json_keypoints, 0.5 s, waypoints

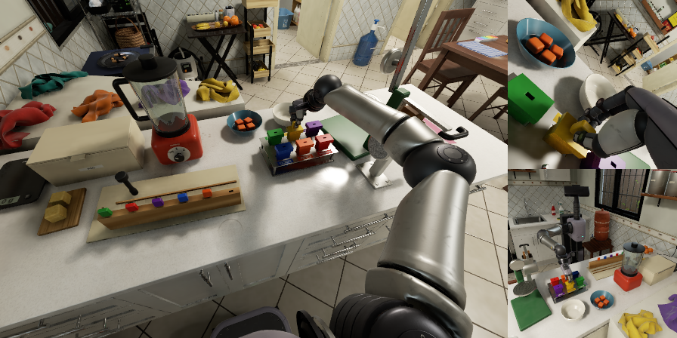R 635 -323 122, 1 5 -100, 100 -7 0, 7, tips 13 28 104, 20 47 106, 6 48 105, -8 36 46. Base. Head -16 50. Camera 125 -24 564, 61 -18 -77, -28 -96 0
{"arm": {"points": [634.3, -329.0, 241.8, 621.5, -322.1, 121.9, 648.5, -323.9, 122.0], "thumb": [13.4, 27.6, 104.2], "index": [19.9, 47.0, 106.0], "middle": [5.6, 47.6, 105.3], "ring": [-8.4, 36.2, 46.5]}, "base": [0.0, 0.0, 0.000], "head": [-0.283, 0.880]}

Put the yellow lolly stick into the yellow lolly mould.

{"arm": {"points": [629.4, -319.1, 303.0, 610.1, -311.9, 183.2, 649.7, -314.5, 183.2], "thumb": [13.2, 19.0, 104.4], "index": [19.8, 56.8, 106.2], "middle": [5.8, 56.5, 105.5], "ring": [-8.4, 35.8, 48.5]}, "base": [0.0, 0.1, 0.000]}
